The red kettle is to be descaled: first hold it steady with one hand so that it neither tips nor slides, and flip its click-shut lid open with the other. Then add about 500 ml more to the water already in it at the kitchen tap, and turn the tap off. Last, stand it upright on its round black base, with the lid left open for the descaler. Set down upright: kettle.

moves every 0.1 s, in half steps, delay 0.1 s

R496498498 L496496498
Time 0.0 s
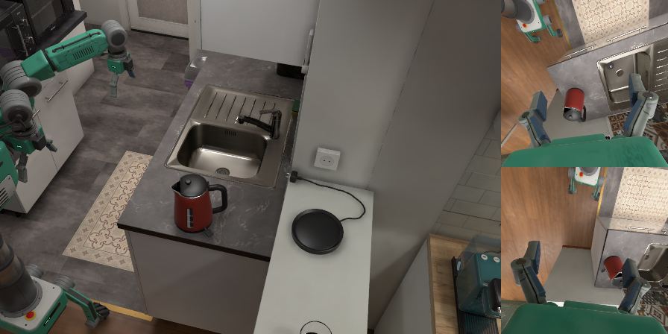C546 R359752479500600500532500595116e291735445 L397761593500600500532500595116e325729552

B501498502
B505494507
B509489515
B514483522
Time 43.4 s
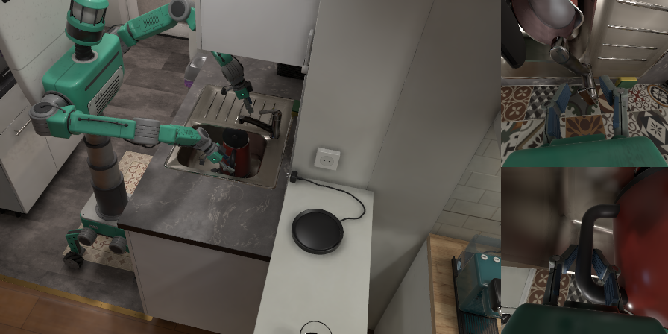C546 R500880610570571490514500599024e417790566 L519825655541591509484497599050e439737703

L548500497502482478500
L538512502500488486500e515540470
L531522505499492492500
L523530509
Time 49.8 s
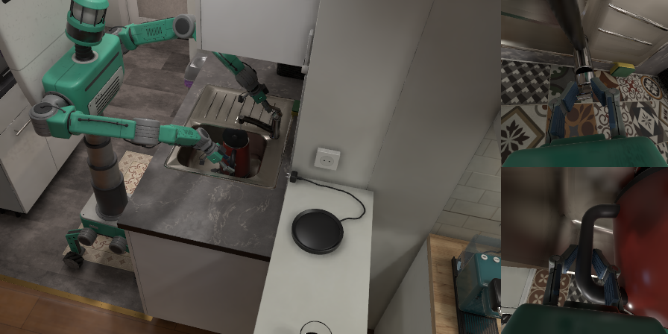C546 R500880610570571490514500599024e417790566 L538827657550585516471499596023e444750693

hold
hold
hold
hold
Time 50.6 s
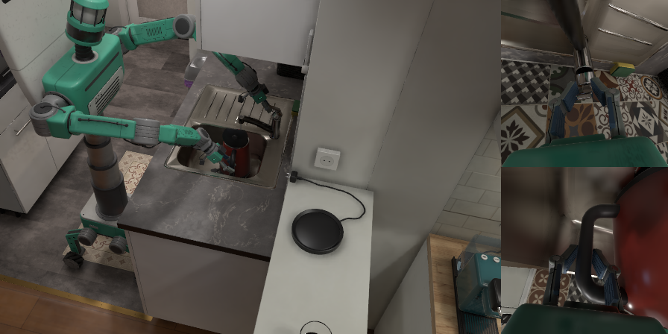C546 R500880610570571490514500599024e417790566 L538827657550585516471499596023e444750693

hold
hold
hold
hold
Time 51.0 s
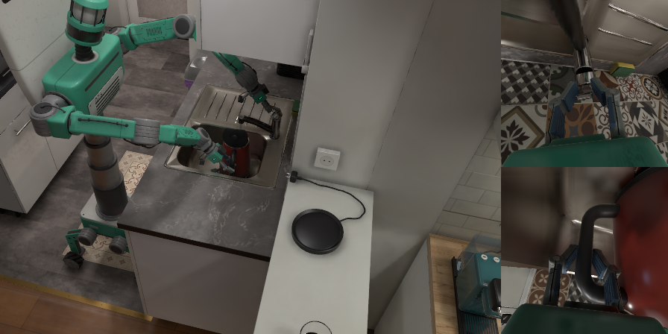C546 R500880610570571490514500599024e417790566 L538827657550585516471499596023e444750693

hold
L502488504
L492498501
L479514496
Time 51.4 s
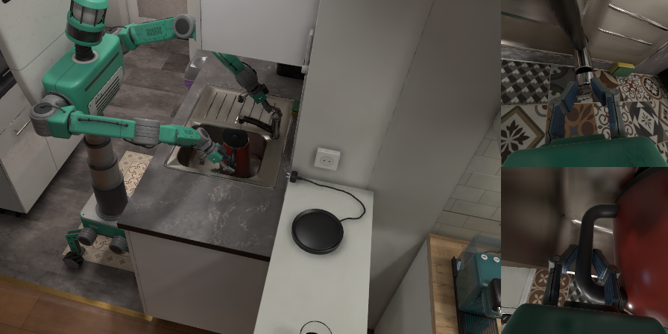C546 R500880610570571490514500599024e417790566 L538827657551585516471499596023e444750693

L469538493e503512494
L465552494
L477542496
hold
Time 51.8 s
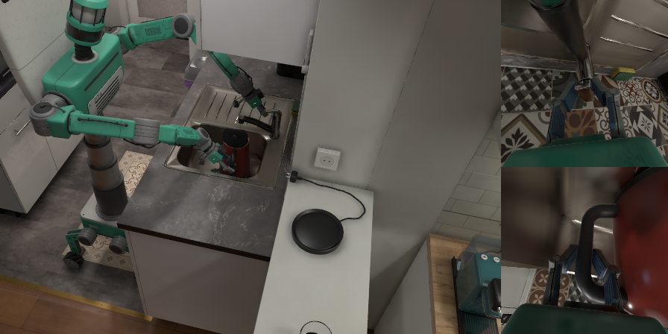C546 R500880610570571490514500599024e417790566 L533834656553583517471499596023e443749692

hold
L494512501498500504527
L494508501
L496504502
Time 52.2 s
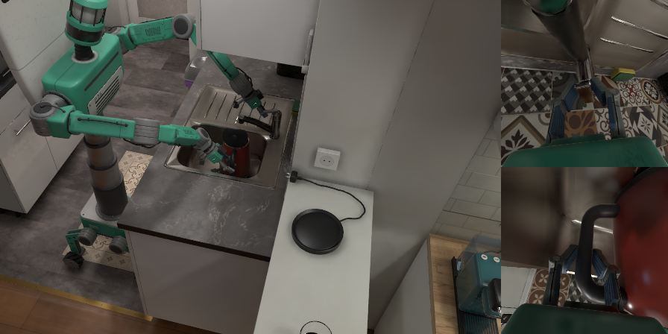C546 R500880610570571490514500599024e417790566 L533834656553583517471499596023e443749691

L498498502
L492484503
L482476500
L470462497500502502500
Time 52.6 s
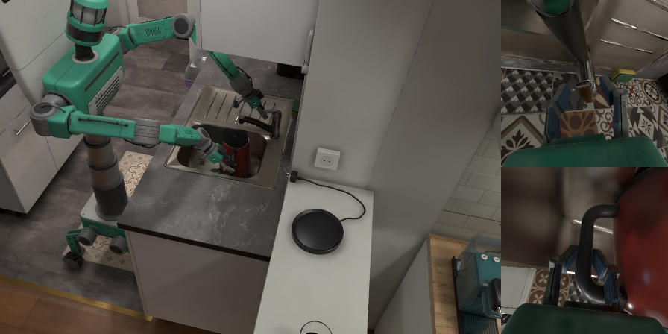C546 R500880610570571490514500599024e417790566 L533832655552584516471499596050e443748692

L459454497498506504500
L452466499499512510500
L444484504500516518500
L439498509498522522500e505494548
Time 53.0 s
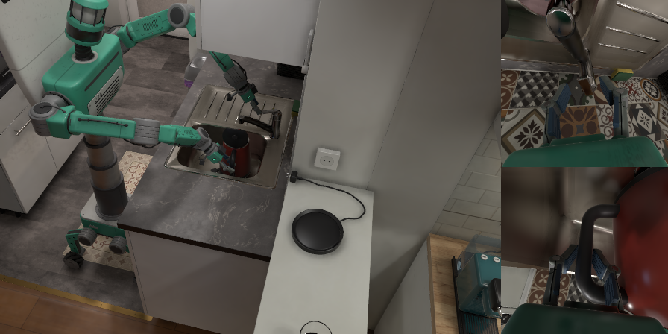C546 R500880610570571490514500599024e417790566 L524825654548587513477498597050e439739695

L437504509499526526500
L437508511499526526500
L439506509499524526500
L439506509499524526500
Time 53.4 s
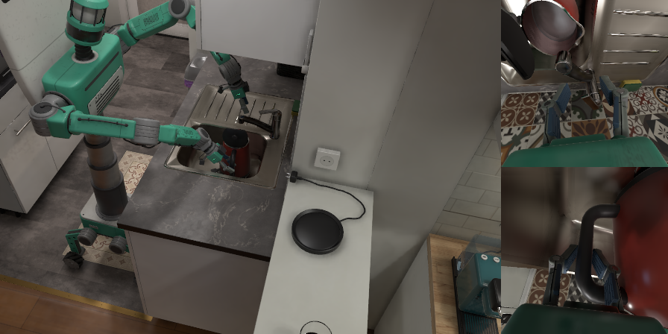C546 R500880610570571490514500599024e417790566 L511826656534594505496496600050e438736706

L441506509499524526500
L441508511499524524500e510520537
L441508509499522524500e510522535
L455504507498516518500
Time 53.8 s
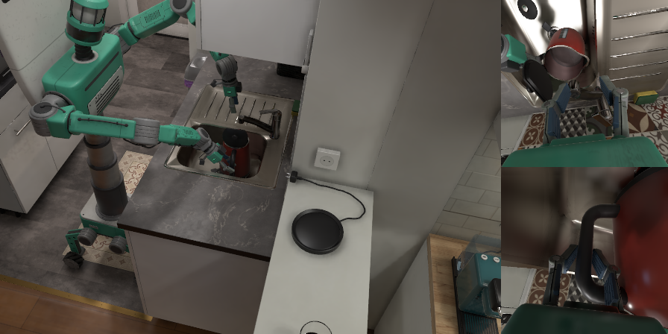C546 R500880610570571490514500599024e417790566 L498828657516599500515498599050e439737715

L472502505499510512500
hold
hold
hold
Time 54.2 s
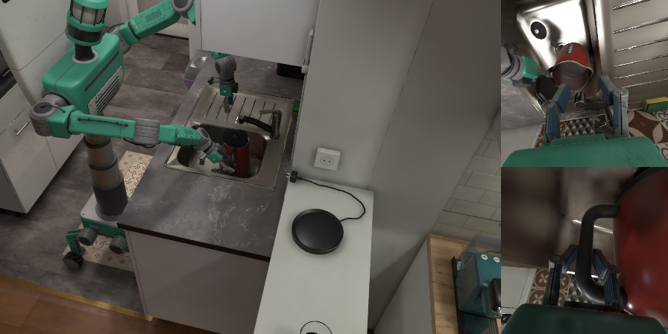C546 R500880610570571490514500599024e417790566 L493829657509600499521499598050e439738719

L496498502
L496500504498500500495
L501508506496500496500
L505522508489496493500
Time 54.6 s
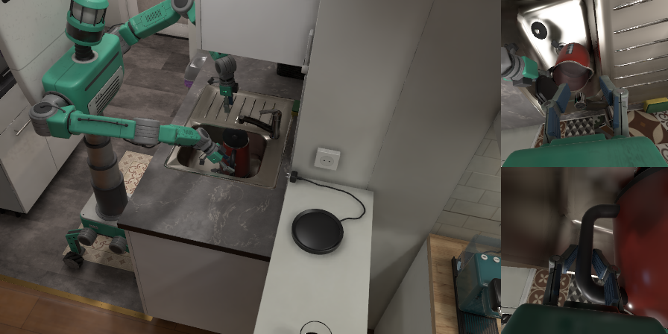C546 R500880610570571490514500599024e417790566 L493829658509600498521500598050e439738719

L507540509483494488500
L511554513476492483500
L514562515471490479500
L514566515470490479500e509528527
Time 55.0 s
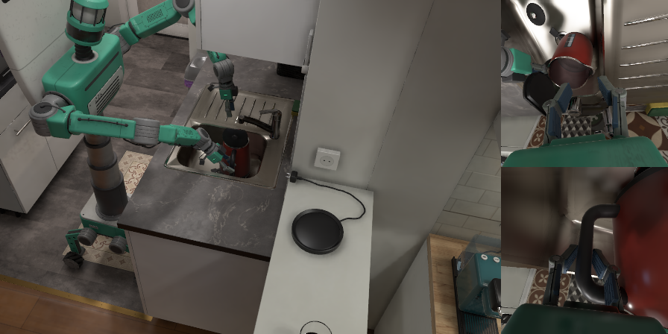C546 R500880610570571490514500599024e417790566 L496839659519597485517512598045e440741724

L513564513470490479500e511528513
L515562512471490479500
L515554504478492484500
L514548496487496489500e516518448
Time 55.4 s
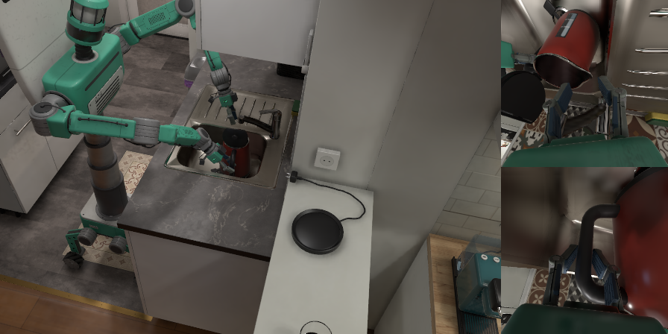C546 R500880610570571490514500599024e417790566 L499853662535588467512530595045e441744725

L513544490493498495500e521540475
L511546489
L515544486
L514542482
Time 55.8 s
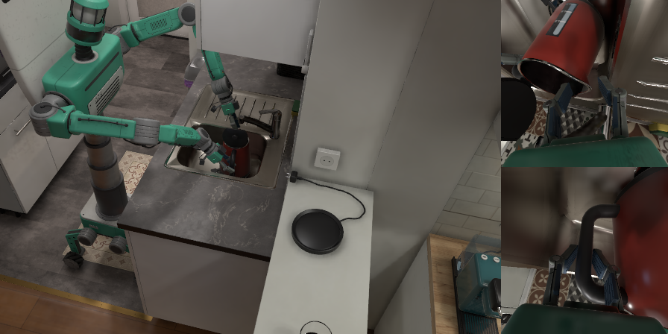C546 R500880610570571490514500599024e417790566 L503863659537585464512534593045e445750719

L510534485
L505522491
L500510498
hold
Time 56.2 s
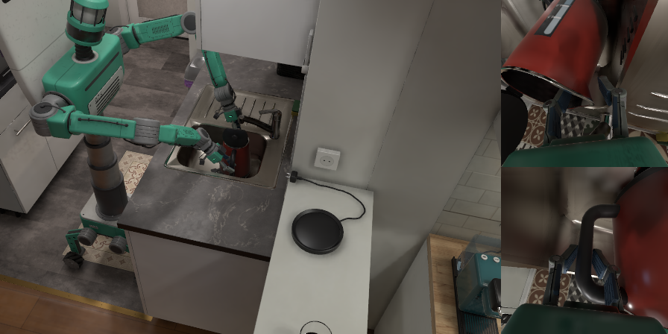C546 R500880610570571490514500599024e417790566 L506870656537585464512534593045e448757714

hold
L492500503498500500460
L492500503498500500460
L494500503500500498460
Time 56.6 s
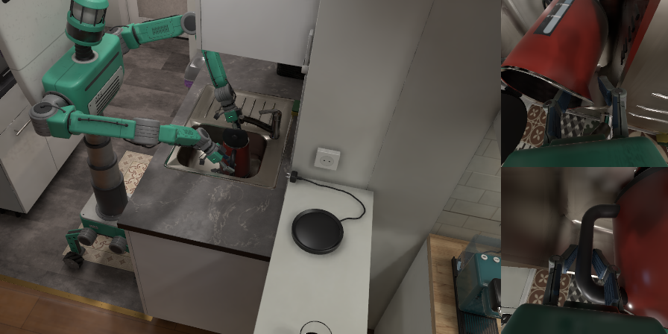C546 R500880610570571490514500599024e417790566 L507870656537585463512535593045e448757714

hold
L492502503500500500470
hold
hold
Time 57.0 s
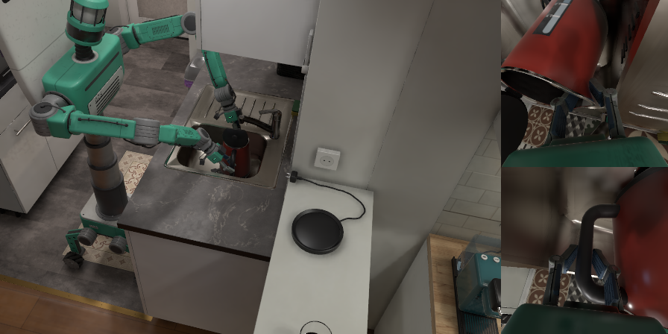C546 R500880610570571490513500599024e417790566 L507870655538586465513533594014e448757714

hold
hold
hold
hold
